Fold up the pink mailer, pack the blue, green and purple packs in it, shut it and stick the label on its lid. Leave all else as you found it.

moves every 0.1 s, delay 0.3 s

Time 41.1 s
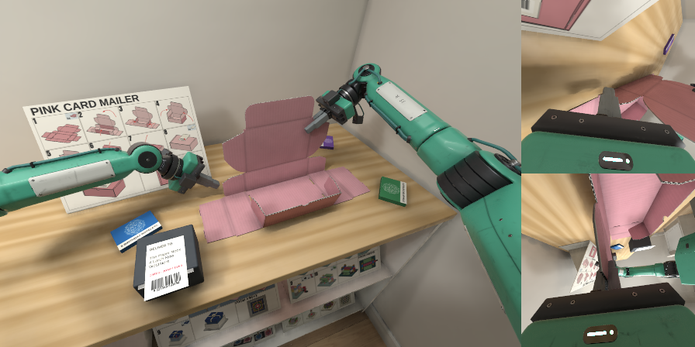C540 R532576393422555470535499406003e600565321 L470614373571566525562425522000e360567301

L507501484511494508500
L507501487513493511500
L507500490513493511500e507500508
L507500492511493512500e512501513
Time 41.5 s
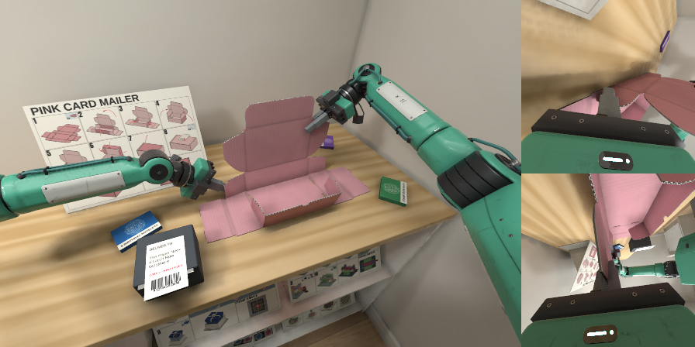C540 R532576393422555470535499406003e600565321 L476615368568565533563424518000e360565301

L508500493508493514500
L509501494504493517500
L510501495501494518500
L510501496499494519500
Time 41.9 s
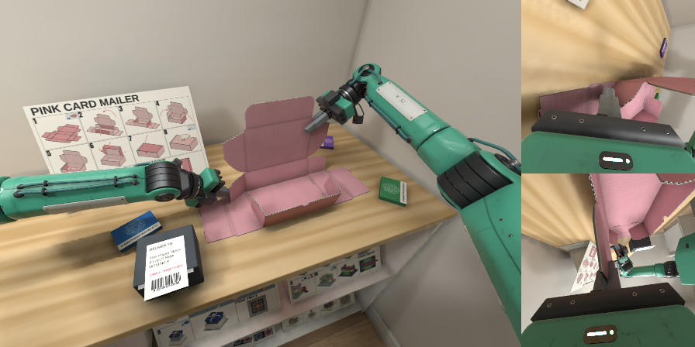C540 R532576393422555470535499406003e600565321 L479616365553567551573433513000e364565305

L509501497498494519500
Re497500501 L510501498495495518500e539482529
L510501498491496517500
L510500499489497515500
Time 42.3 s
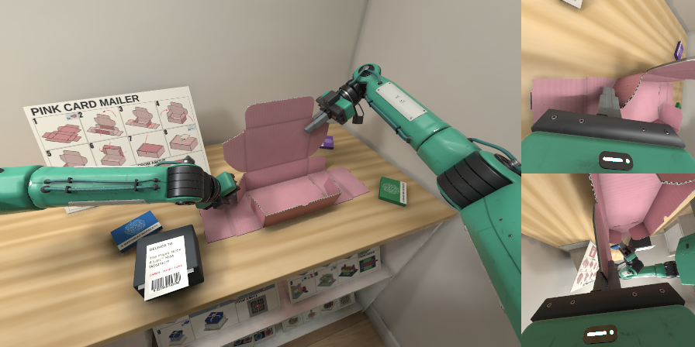C540 R532576393422555470535499406003e600565321 L482616363530577556586452519000e376561317

L511500500487497514500
L512500501486497514500
L515500503486498513500
L520500508489498510500
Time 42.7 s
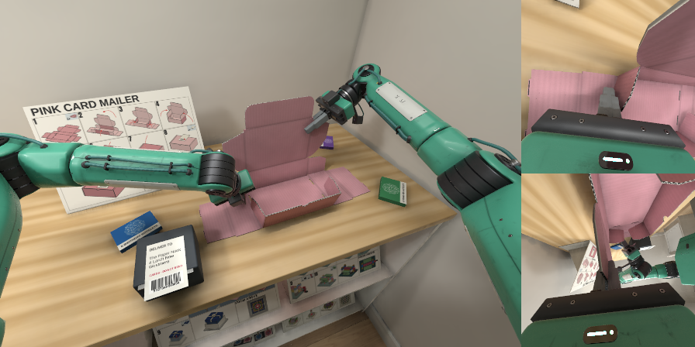C540 R532576393422555470535499406003e600565321 L486617362511587549593473527000e388556325

L523500514495498507500
L521500522504499506500e535494510
L516499525512500506500
L509498518510500504500
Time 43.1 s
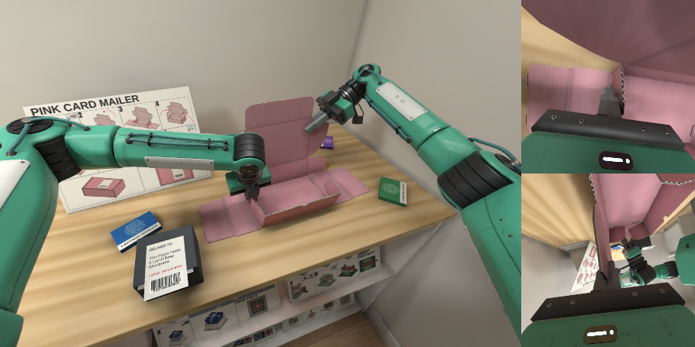C540 R532576393422555470535499406003e600565321 L492617364493594532594496533000e404552332

L503499505503500501500
L497499490495500497500
L492500478489501495500
L483499473486500494500
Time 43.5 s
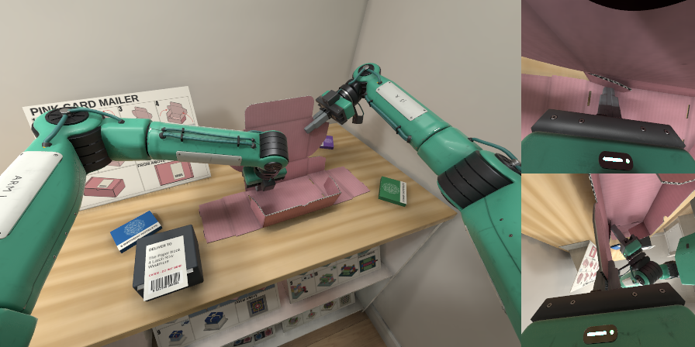C540 R532576393422555471535499406003e600565320 L499617373485590540594501534000e416550335

L476497471485500494500
L468493471486500495500e462503487
L463488470487500496500e457498483
L462482472487500496500
